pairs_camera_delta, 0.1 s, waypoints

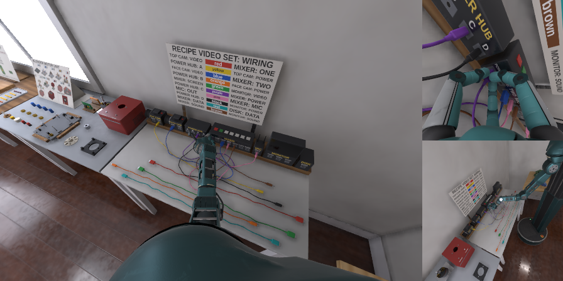R -7 -6 943, 32 -30 90, 90 -21 -39, 5, tips 0 -15 151, 2 1 146, -14 8 151. Base. Head -18 50. Camera 794, 0 -65 -76

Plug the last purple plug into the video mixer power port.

position x=+0 y=+1 z=-1 rotation rx=-0.1 ry=+0.0 rz=+0.0 grip=-2 thumb thumb_x=+0 thumb_y=+0 thumb_z=+0 index index_x=+0 index_y=+0 index_z=+0 middle middle_x=+1 middle_y=-1 middle_z=+0 | base forward=+0 left=+0 turn_left=+0.0 | head pan=+0.2 tilt=+0.0
